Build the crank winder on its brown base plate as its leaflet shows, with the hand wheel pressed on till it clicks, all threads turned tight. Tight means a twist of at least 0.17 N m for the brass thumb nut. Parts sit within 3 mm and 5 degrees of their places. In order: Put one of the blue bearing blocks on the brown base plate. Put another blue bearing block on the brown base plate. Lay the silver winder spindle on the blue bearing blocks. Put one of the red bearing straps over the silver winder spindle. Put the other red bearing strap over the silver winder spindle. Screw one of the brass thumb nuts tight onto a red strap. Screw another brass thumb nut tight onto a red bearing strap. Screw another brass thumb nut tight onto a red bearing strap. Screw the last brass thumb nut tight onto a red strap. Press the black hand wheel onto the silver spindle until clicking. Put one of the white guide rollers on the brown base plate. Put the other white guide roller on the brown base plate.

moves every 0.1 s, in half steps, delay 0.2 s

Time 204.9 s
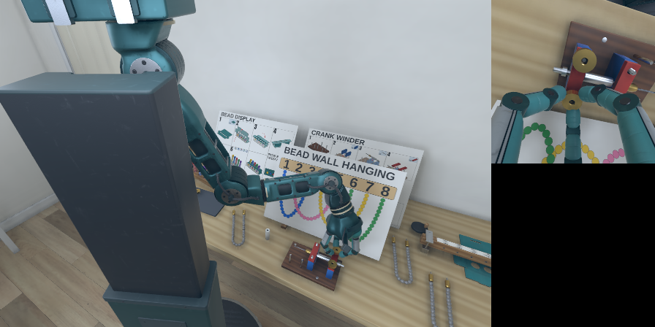C534 R566663371500600500438500578020t500481653i515508652m483510653e488606382

R502500501499616502500t500509496i489494494
R500500500500616500500
R501500498500616500500i489494494
R501500498502614501500
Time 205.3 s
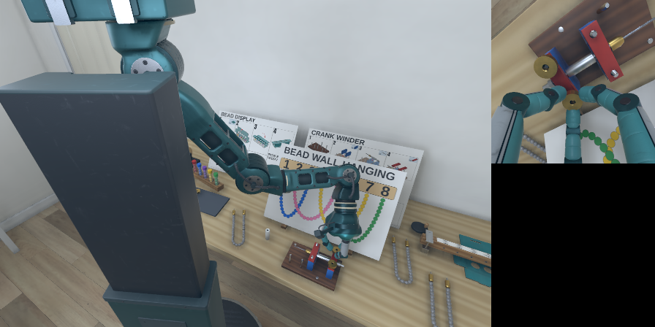C534 R566663371500600500516500599020t500482652i515508652m483510652e502598384

R501498498501586503500
R499498497501542503500
R499498497502512501500
hold
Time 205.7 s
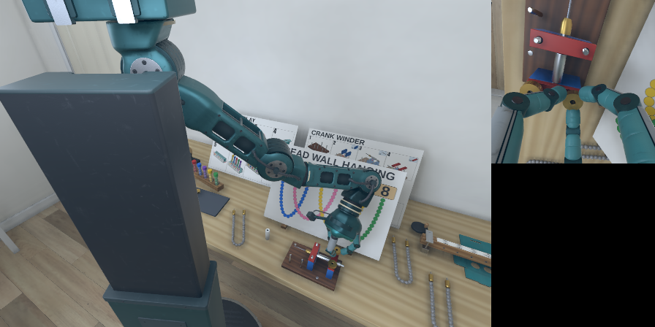C534 R566663371500600499573501568020t500482652i515509652m483510652e516586382

Rt500508497i489495495
R499500497501492498500t500504499i495497498m506497498
R500500500501482498500t500499500i501500500m501500500
R500500500501452498500m499501500
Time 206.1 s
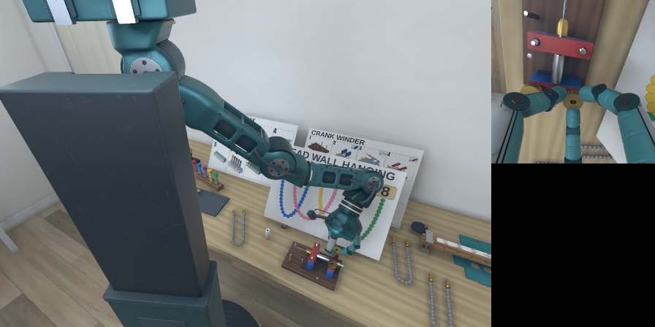C534 R566663371499600500576501564020t500482652i515509652m483510653e518584382

R500502500501414498500t500498500i501501500m499501500
R500502500500392500500t500498499i501501499m498501499
R499500502500386500500t500497500i502501500m497502500
R499500502500384500500t500497500i503502500
